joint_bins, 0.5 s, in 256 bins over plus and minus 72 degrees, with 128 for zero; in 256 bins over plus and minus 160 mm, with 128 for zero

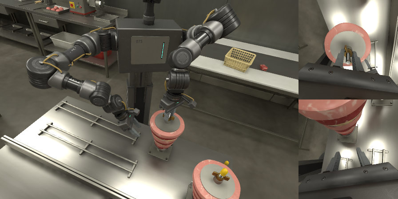R joints 91 41 -110 120 -37 -9 -92, 473 -111 148, 15 56 -82, 96 -27 0, 50. L joints 125 -2 -127 95 -49 32 36, 514 24 278, 0 0 -100, 48 -88 0, 23. Torso joints 855. Base. Camera 1001 -220 841, -72 21 -66, 20 98 9

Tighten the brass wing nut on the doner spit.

128 128 128 128 128 128 128 116 129 127 126 128 131 129 108 0 128 128 128 128
